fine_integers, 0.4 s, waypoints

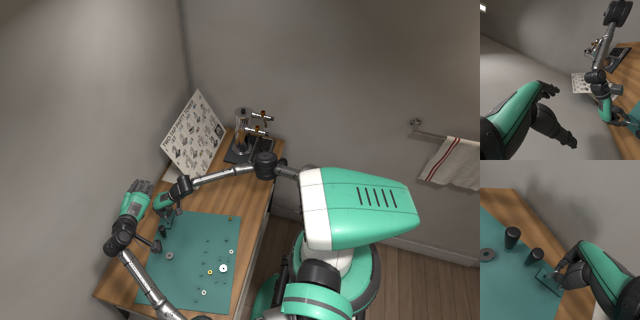R 667 -89 873, 1 0 -100, 94 33 1, 0, tips 15 37 124, 16 55 126, 6 44 68, -10 40 60, -21 40 54. L 642 30 1162, 42 -50 -76, 14 86 -49, 96, tips 15 12 123, 21 -106 124, 4 -106 125, -13 -107 122, -28 -104 102. Base. Camera 169 501 2084, 18 -62 -76, -95 -30 2
66723,-8866,87267,18138,25608,60,0,1503,3709,12433,1609,5461,12619,616,4374,6833,-955,4009,5997,-2071,3988,5412,64235,3032,116216,292,25852,-7312,9600,1505,1200,12308,2110,-10567,12423,399,-10621,12529,-1254,-10690,12154,-2815,-10438,10221,0,0,0

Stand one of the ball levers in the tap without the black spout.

66662,-8891,87435,18145,25616,45,0,1599,4680,12171,1762,4519,12305,617,4380,6416,-1051,4104,5692,-2100,4081,5230,64230,3021,116206,242,25845,-7377,9600,1503,1199,12308,2111,-10566,12423,399,-10620,12530,-1255,-10691,12154,-2815,-10437,10222,-39,-34,-1
